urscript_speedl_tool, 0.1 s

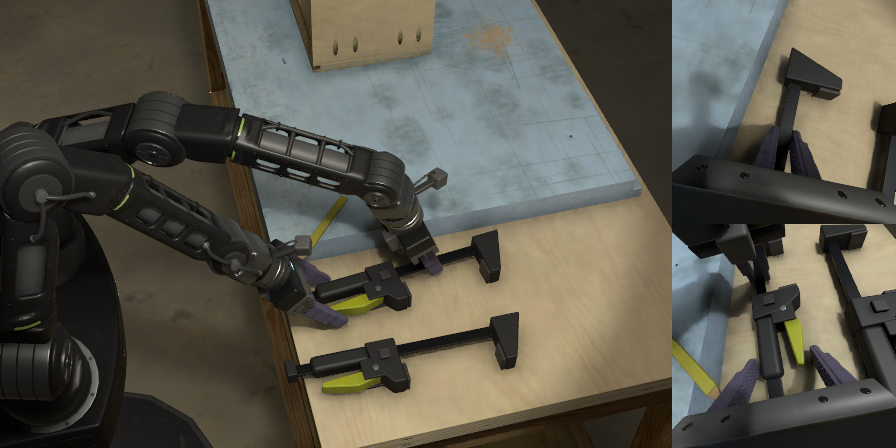R -27 1375 1011, 58 79 20, 33 0 -94, 78. L 145 1374 1090, 35 93 13, 33 1 -94, 19. Camera 1396, -1 76 65, 100 1 0

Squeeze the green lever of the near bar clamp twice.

speedl(in_tool([0.000, 0.000, 0.000, 0.00, 0.00, 0.00]), a=5) # right
rq_move(63) # right
speedl(in_tool([0.000, 0.000, 0.000, -0.02, 0.01, -0.01]), a=5) # left
rq_move(152) # left
